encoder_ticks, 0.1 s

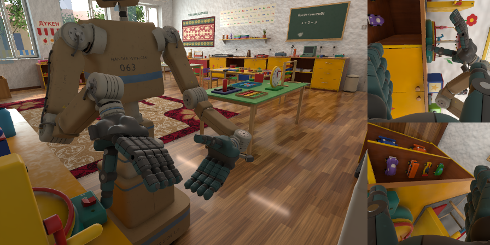R joints 20 25 113 12 -91 -9, 616 -351 797, 61 -14 -78, 76 40 52, 156, tips 0 -98 179, 43 93 184, 14 93 184, -14 93 184, -43 93 184. L joints 38 1 41 98 -79 72, 583 -87 733, 5 -100 1, -1 1 100, 156, tips 0 97 180, 43 -93 183, 14 -93 183, -14 -93 183, -43 -93 183. Torso joints 392. Camera 1003 -554 1107, -68 65 -34, 69 72 -2
2281,2336,3331,2185,1011,1946,156,0,-98,179,43,93,184,14,93,184,-14,93,184,-43,93,184,2476,2064,2518,3166,1145,2873,156,0,97,180,43,-93,183,14,-93,183,-14,-93,183,-43,-93,183,392

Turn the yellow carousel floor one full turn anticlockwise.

2283,2330,3332,2178,1006,1938,156,0,-99,179,43,93,184,14,93,184,-14,93,184,-43,93,184,2475,2064,2518,3166,1145,2872,156,0,97,180,43,-93,184,14,-93,184,-14,-93,184,-43,-93,184,392
